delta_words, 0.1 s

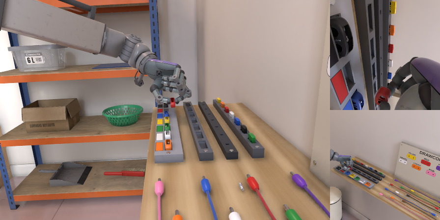R 11 163 619, 1 60 -80, 100 0 1, 0, tips 17 37 103, 19 59 104, 7 33 71, -8 29 65, -17 31 58. Base. Camera 212, -1 28 96, 100 5 0

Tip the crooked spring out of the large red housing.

R left 11 down 2 away 30 tipnear 9 open 1t500504498i501495497m500500500r500500499l501500501 B500500500
